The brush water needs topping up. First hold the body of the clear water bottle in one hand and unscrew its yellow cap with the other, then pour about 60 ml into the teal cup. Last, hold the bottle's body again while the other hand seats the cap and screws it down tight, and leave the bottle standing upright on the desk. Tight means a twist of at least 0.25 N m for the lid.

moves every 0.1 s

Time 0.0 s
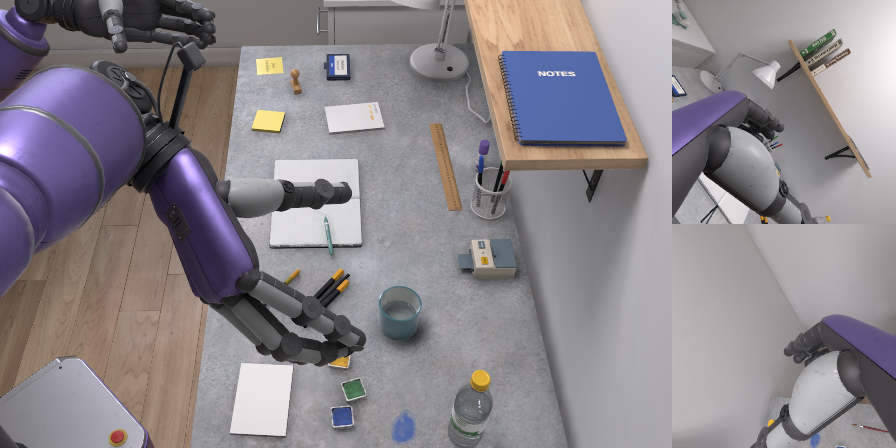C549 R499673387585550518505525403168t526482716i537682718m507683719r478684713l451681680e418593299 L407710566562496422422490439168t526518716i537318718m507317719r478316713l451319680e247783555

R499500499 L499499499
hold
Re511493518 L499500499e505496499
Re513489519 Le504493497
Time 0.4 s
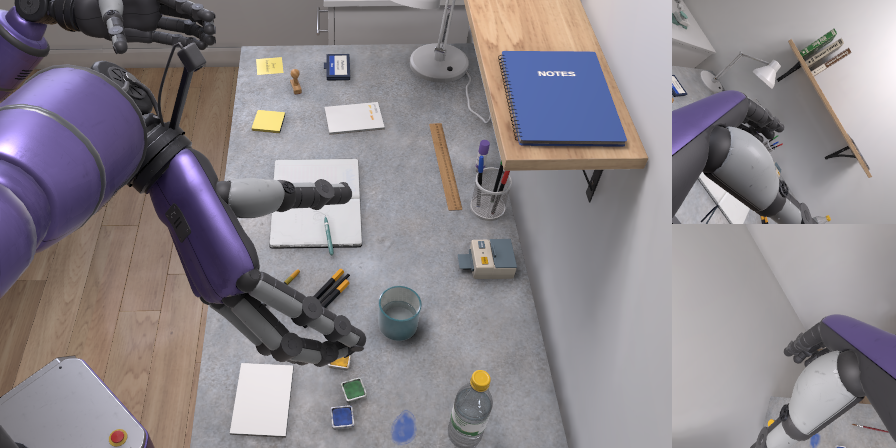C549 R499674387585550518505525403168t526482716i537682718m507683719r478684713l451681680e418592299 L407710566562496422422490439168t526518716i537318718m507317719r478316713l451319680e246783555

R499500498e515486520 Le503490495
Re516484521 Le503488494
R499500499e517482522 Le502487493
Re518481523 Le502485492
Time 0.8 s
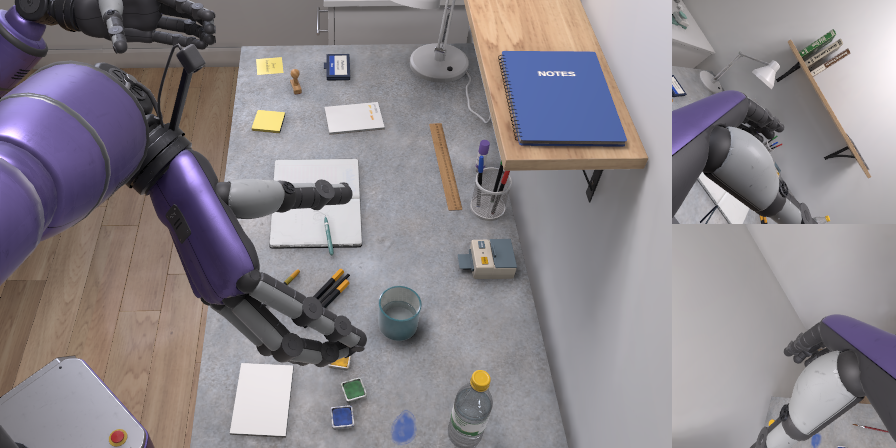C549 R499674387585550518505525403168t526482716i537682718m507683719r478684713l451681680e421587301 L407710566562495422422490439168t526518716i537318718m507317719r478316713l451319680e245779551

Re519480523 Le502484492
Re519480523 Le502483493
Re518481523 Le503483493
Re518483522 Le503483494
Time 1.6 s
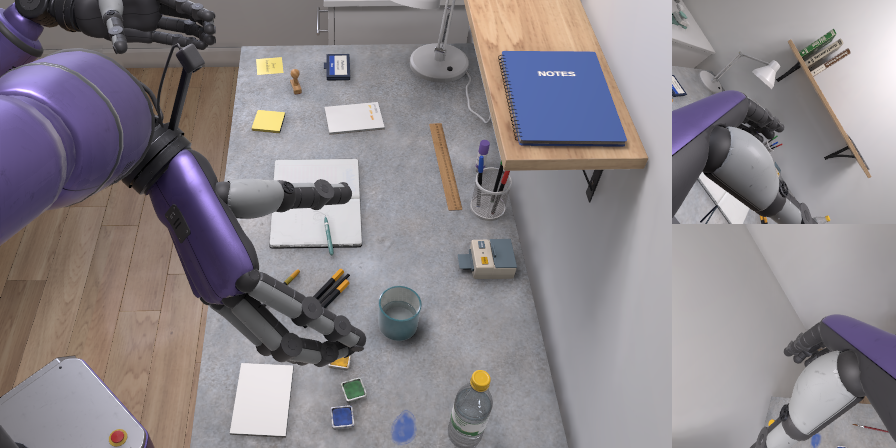C549 R499674387585550518505525403168t526482716i537682718m507683719r478684713l451681680e428573308 L407710566562495422422490439168t526518716i537318718m507317719r478316713l451319680e241768544

hold
hold
hold
R499498499
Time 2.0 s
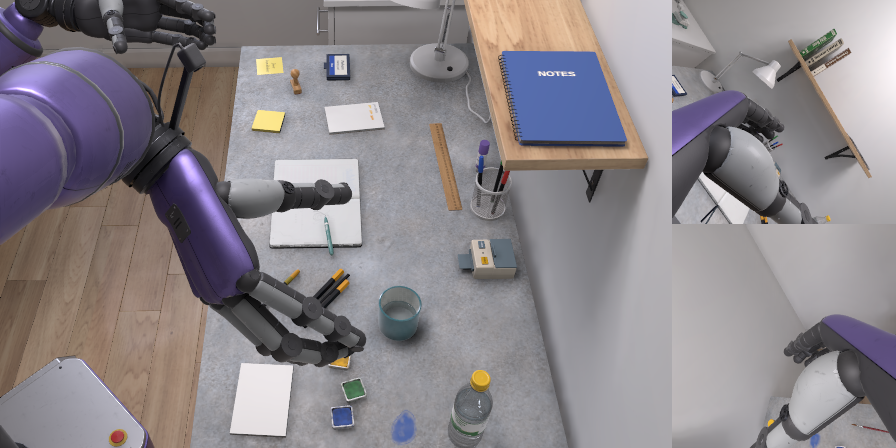C549 R499674387585550518505525403168t526482716i537682718m507683719r478684713l451681680e428573308 L407710566562496422422490439168t526518716i537318718m507317719r478316713l451319680e241767544

hold
hold
hold
Li501500500m501500500r500514502l500503501
Li503500500m502500500r500565492l503535511
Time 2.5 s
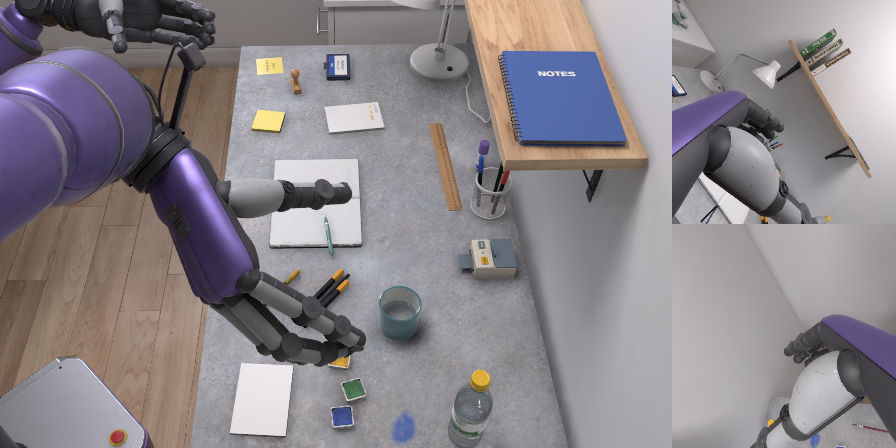C549 R499674387585550518505525403168t526482716i537682718m507683719r478684713l451681680e428573308 L407710566562496422422490439168t526518716i537318718m507317719r478319713l451320681e241767544

Li504500500m503500500r503607447l509589496
Lm503500500r504591412l513607449
Lr504543417l509570417
Ll503522434
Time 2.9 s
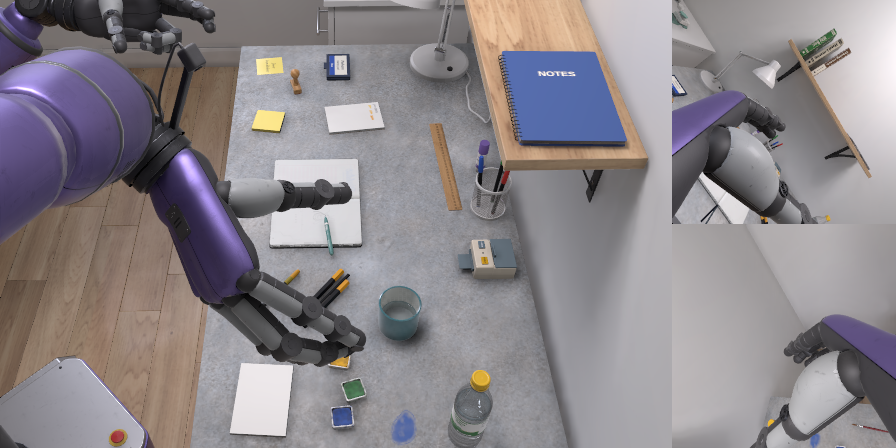C549 R499674387585550518505525403168t526482716i537682718m507683719r478684713l451681680e428573308 L407710566562496422422490439168t526519716i541318718m511317719r482430623l463435621e241767544

Ll500500474
Lr500500496l501498493
R501500500503501499500t500508501i500492501m500492500r500492500l500494503 L499499499501500499500t500492502i501511501m500508500l501498495
R504503503507502498500t500511501i500488501m500488500r500488500l500491505 L498498499502501499500t500488502i501515501m500512500
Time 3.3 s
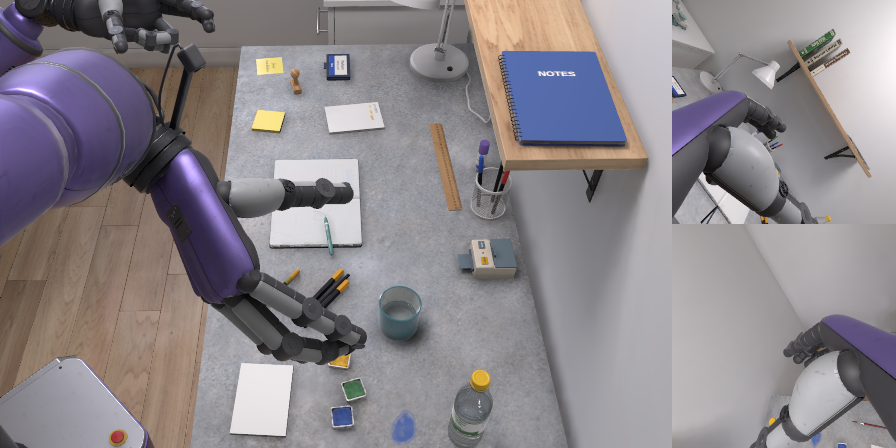C549 R500674388585549518505528404165t526486717i537677720m507679719r478679713l451677682e429573308 L406710566562496421421491439165t526514717i541325720m511322719r483430616l463432605e241767544

R510508508514505496500t500512501i500486500m500488500r500488500l500493504 L497498498504502499500i500513500m500512500l500500498
R517513513522508493500t500513500i500489500m500488500r500488500l500496502 L496497498507503498500t500489500i500511500m500512500
R520517516528511491500t500513500i500488500m500488500r500488500l501491504 L495497498509503497500t500491499i500512500m500512500
R520519517531512491500t500512500i500487500m500488500r500488500l501489505 L494496498509503497500t500491499i500512500m500512500
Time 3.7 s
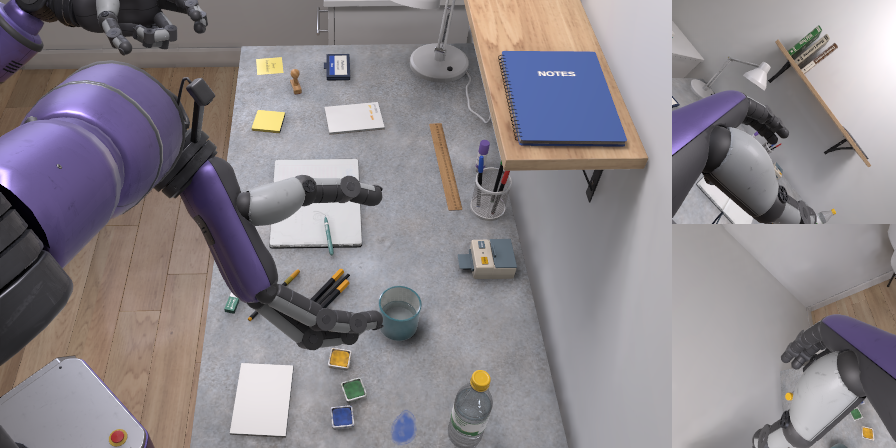C549 R508679394593532519496560420132t526503718i537660720m507662719r478663713l452666688e437580309 L405710565559503419419500441134t527500718i542342719m511338719r483430616l462432604e241766546

R519519516532511492500t500512500i500488500m500488500r500488500l500489504e534534504 L494496497509504497500t500490500i500512500m500512500
R517518515533511493500t500505500i500495500m500489500r500489500l500490503 L494496497509504497500t500488500i500512500m500512500
R516519513533511494500t500504500i500495500m500495500r500495500 L495497496509504497500t500487500i500512500m500512500
R515519513532511495500t500504500i500497500m500496500r500497500 L494498497509504497500t500489500i500512500m500512500
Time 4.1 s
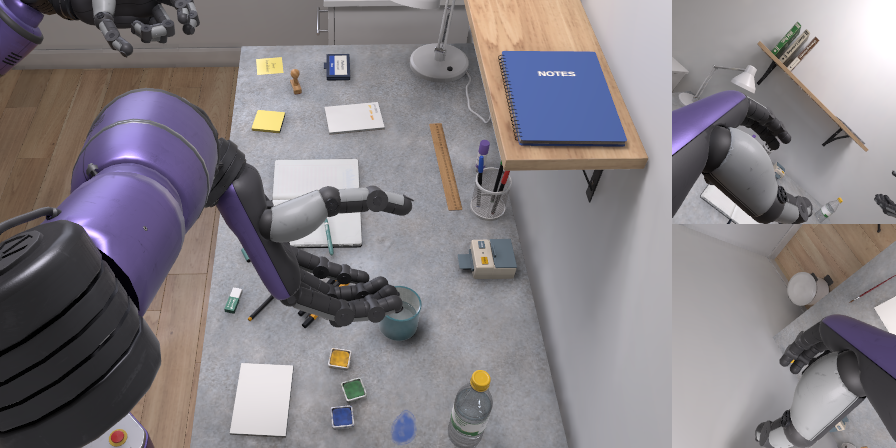C549 R516687401599512509493591460113t527511718i537650719m507651719r478652713l452654691e448594308 L402709564554512417416512447104t527486718i541357719m511353719r483430616l462432604e242764549

R514517513532511495500t500509500i500495500l500499500 L494496498509504496500t500489500i500512500m500512500
R512517512532511495500t500502500i500499500 L494496497509504496500t500489500i500512500m500512500
R511517510532511496500t500509500i500495500m500497500r500499500e519535498 L494497496509504497500t500490500i500512500m500512500
R511516509532511497500t500498500i500501500m500499500e517537496 L494497497509504497500t500490500i500512500m500512500
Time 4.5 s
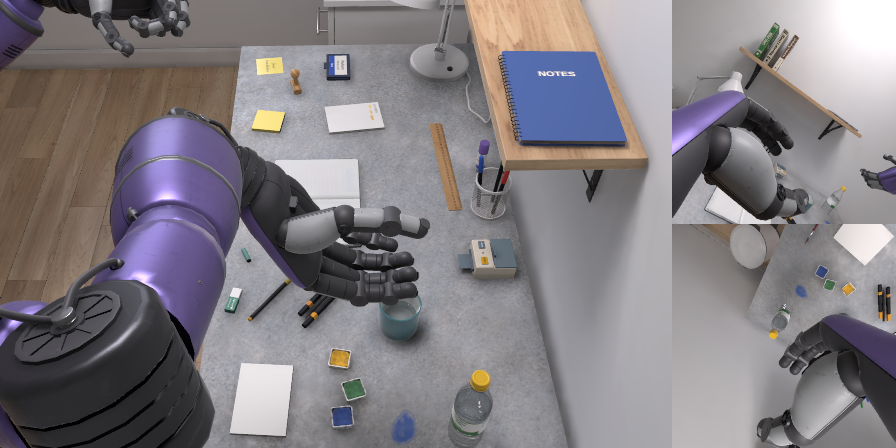C549 R522694405599503490498600509102t527519718i537646719m507648719r478650713l452653691e456608306 L400709563550522416414523454076t527473718i541373719m511369719r483430616l462432604e243762552

R510516507532511497500 L494496497510504497500t500490500i500505500m500512500
R509516506532511497500m500501500 L494496497510504497500t500490500i500504500m500505500
R509515505532511497500 L494496496509504497500t500490500i500502500m500504500
R508514504532510498500 L494497496509505497500t500498499i500504499m500502499r500500499
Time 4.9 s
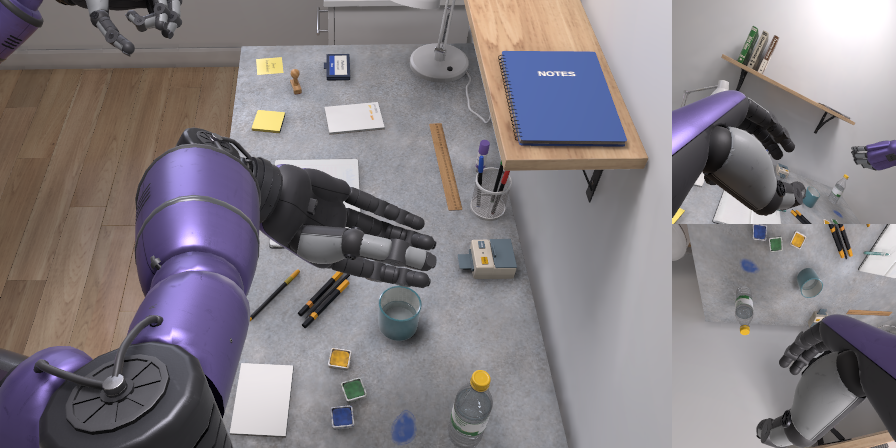C549 R527701407595507470510583554107t526515718i537648719m507649719r478650713l452653691e461622302 L397709562547532418413533464057t527461718i541379719m511377719r483430616l462432604e244759555

R507514502532510498500 L494497496509505497500t501486497i499509498m500510497r500499496l501499497
R506514500532511498500 L494496497509504497500t499500500i500501500m501500500r500499500l501500500
R505514499532511499500 L493496496509504497500t500487498i499505499m500505499r500499498l501500498
R504514498533510499500 L493496496509504497500t499503502i501495501m500496502r500500502l500501502
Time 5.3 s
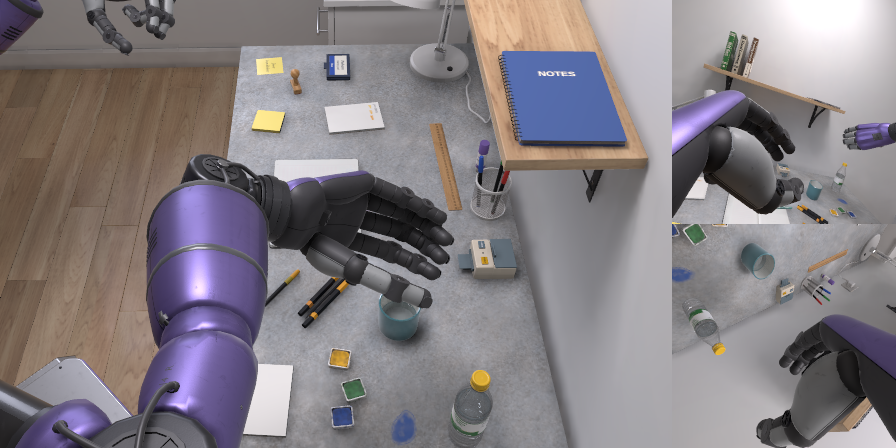C549 R529708407589521459524553581107t527515718i537648719m507649719r478650713l452653691e461636295 L395708561544540420413541473047t526455717i541383719m511381718r483429614l463431603e245756558

R504513496533510498500 L494497496509504497500l500500501
R504513493532511499500 L494497496509504497500
R503514493532511499500 L494497496509504497500
R501514492532511499500 L493497497509504497500
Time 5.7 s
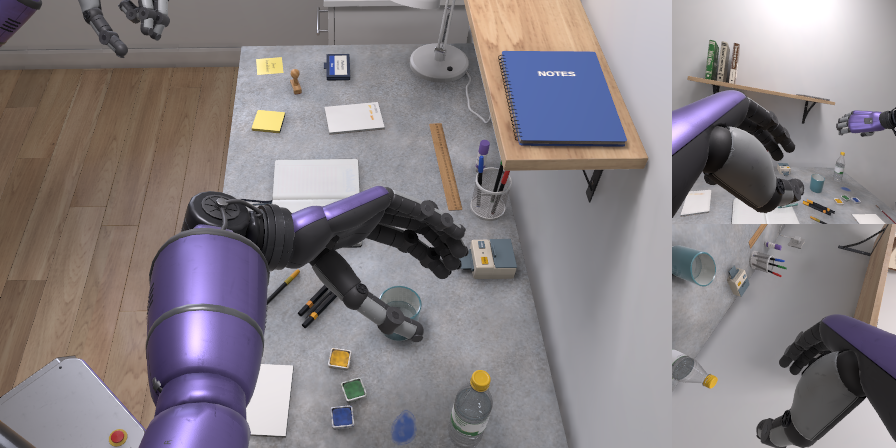C549 R531717405580544460544502590107t527515718i537649719m507649719r478650713l452653691e457651285 L392708559541551424414549486051t526457718i542379719m511379719r483430615l462432604e245754561

R500515489533510499500 L494496496509504497500
R500515487533510499500 L494496495509504497500
R500517485532511500500 L494496495509504497500
R500517485532511500500 L493497496510504497500
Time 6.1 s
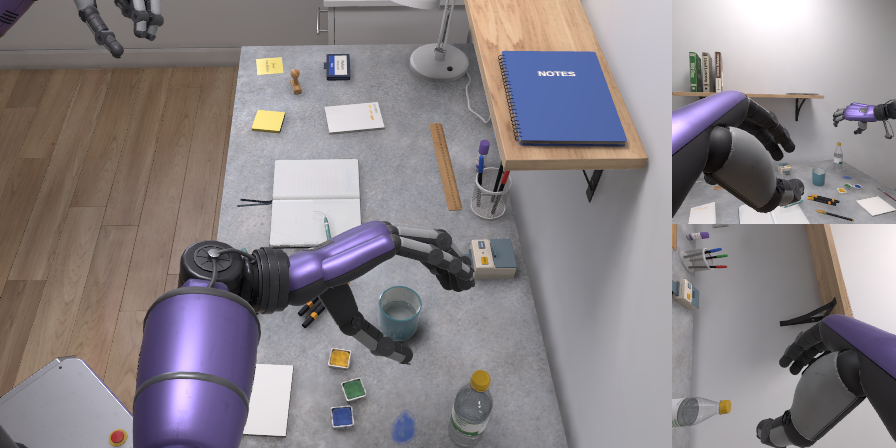C549 R531725401574562475558459571107t527515718i537649719m507649719r478650713l452653691e449666274 L390708558539560430416554498051t526457718i542379719m511379719r483430615l462432604e246751563

R498518485532510500500 L493497496510504497500
R497519483533510500500 L493496495509504496500
R497521481533510500500 L494496495509504497500
R497522481532510501500e501503501 L494498496509504497500
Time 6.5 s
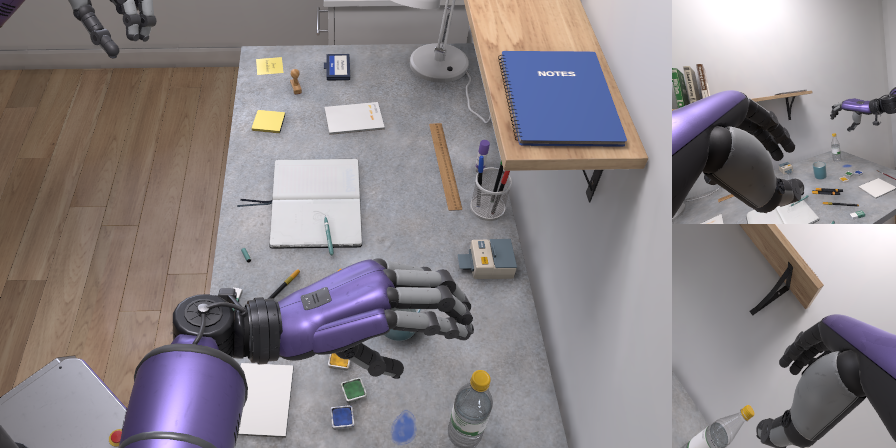C549 R530734396572569499566432532107t527515718i537649719m507649719r478650713l452653691e439678265 L388707557539568437419557512051t526457718i542379719m511379719r483430615l462432604e246749566

R495524480532510501500e505500504 L493498496509504497500
R495524479533510501500e509496507 L493497495509504497500
R494525479534509500500e510500509 L493496495509504497500
R495526479533509500500e504515507 L494497495509504497500
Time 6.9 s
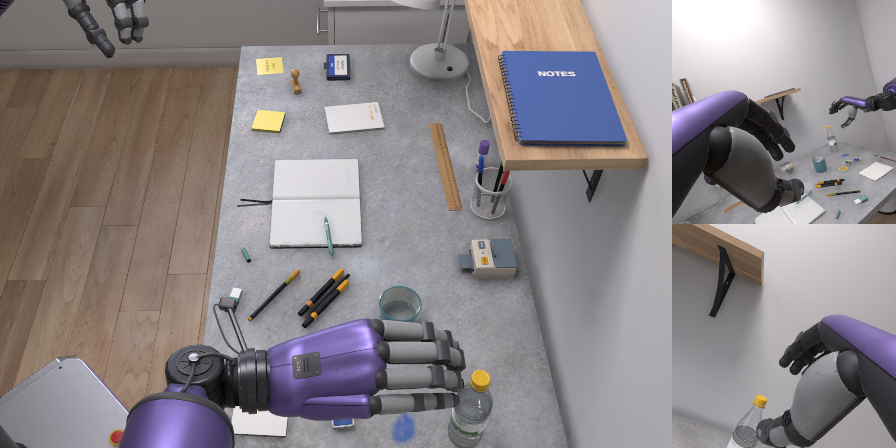C549 R528744389574563524567427484107t527515718i537649719m507649719r478650713l452653691e431688260 L385707556539574446423558525051t526457718i542379719m511379719r483430615l462432604e246746568

R496528480531508501500e496529506 L494498496508504497500
R496527484530507501500e487542505 L494497496508504497500
R495526484529507501500e476555506 L493497496508503498500
R494526484529507501500e468562507 L494497496508503498500
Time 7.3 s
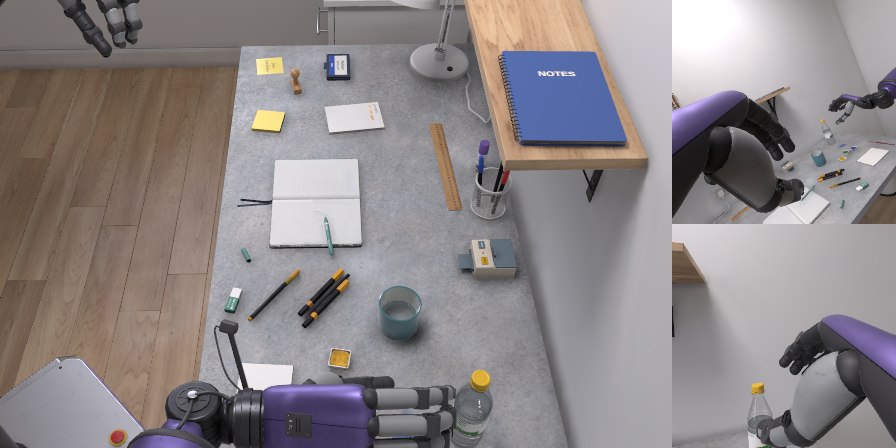C549 R527755384578546542563444446107t527515718i537649719m507649719r478650713l452653691e420705258 L383707555539579454426557536051t526457718i542379719m511379719r483430615l462432604e246744570

R494527484530507500500e464562510 L494497495508504497500
R496529484531507500500e462562515 L494498495508504497500
R497530485531507500500e462561520 L493498495508504497500
R497524488524506501500e461557522 L494499496506503498500
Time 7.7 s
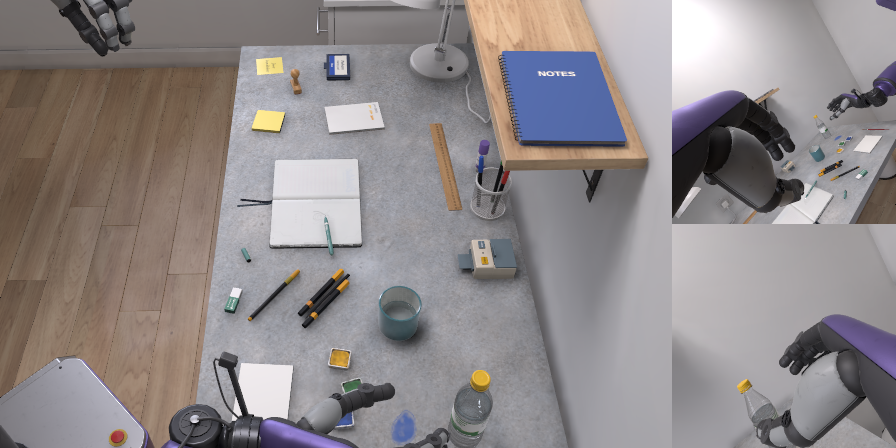C549 R526766378582524551556476421107t527515718i537649719m507649719r478650713l452653691e402729261 L380706553541583462431555547051t526457718i542379719m511379719r483430615l462432604e245742572

R498515492515504501500e459553524 L496498497504502499500
R499509494510503501500e458550528 L497498499502501500500
R498509494509503501500e457549533 L497499499502501499500
R498509494509503500500e456549539 L498499498502501499500
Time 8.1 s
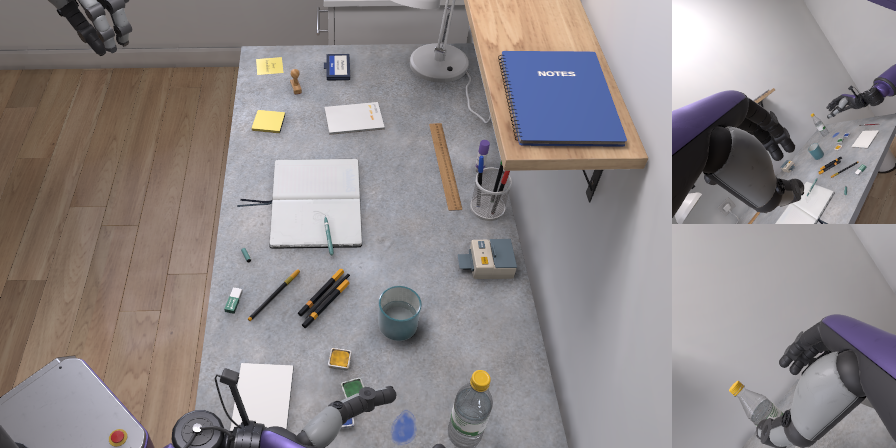C549 R526770377584516552554491416107t527515718i537649719m507649719r478650713l452653691e381749269 L380706553541584465433554551051t526457718i542379719m511379719r483430615l462432604e245741573

R499509494509503500500e458547543 L497499498502501499500
R499509494509504500500e463542545 L497498498502501499500
R498505495506503500500e477531537 L498498499502501499500
R498502496e493517522
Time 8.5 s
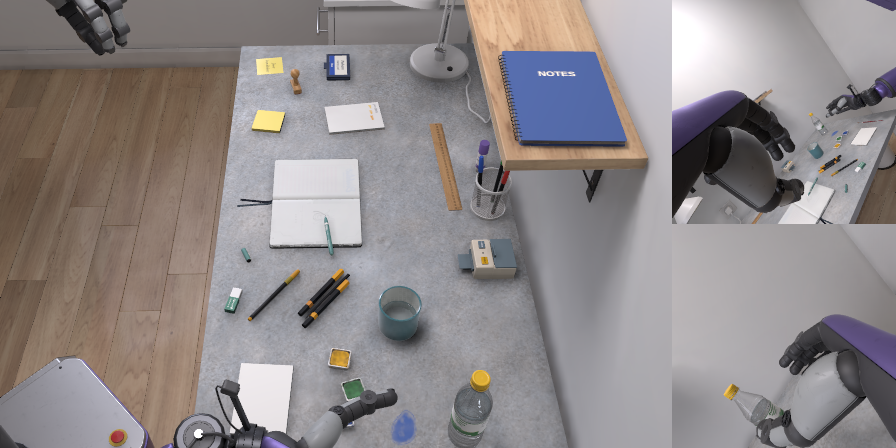C549 R527773376585510551552500414107t527515718i537649719m507649719r478650713l452653691e363763282 L379706553542585467434553553051t526457718i542379719m511379719r483430615l462432604e245741573

Re504508512 L499499499
hold
R499499498500501500500
hold
